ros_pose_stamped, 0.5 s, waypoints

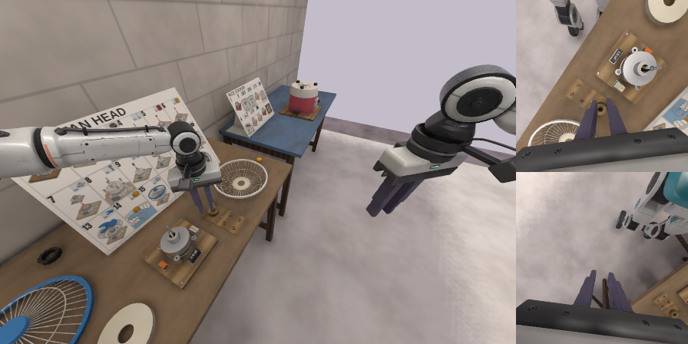R 380 -300 229, 0 0 -100, -17 98 0, 28. L 489 151 103, -1 0 -100, -25 97 1, 22. Base. Camera 153 -3 568, 73 -3 -68, -4 -100 0
right_pose: {position: {x: 0.3797, y: -0.2999, z: 0.2288}, orientation: {x: -0.087, y: 0.996, z: 0.000, w: 0.000}}
right_gripper: {position: 0.0282}
left_pose: {position: {x: 0.4895, y: 0.1514, z: 0.1030}, orientation: {x: 0.128, y: -0.992, z: -0.002, w: 0.003}}
left_gripper: {position: 0.0218}
base: {forward: 0.0000, left: 0.0000, turn_left: 0.000}

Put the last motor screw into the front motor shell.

right_pose: {position: {x: 0.3796, y: -0.2999, z: 0.2288}, orientation: {x: -0.087, y: 0.996, z: 0.000, w: 0.000}}
left_pose: {position: {x: 0.5135, y: 0.0862, z: 0.0708}, orientation: {x: 0.128, y: -0.992, z: -0.001, w: 0.001}}
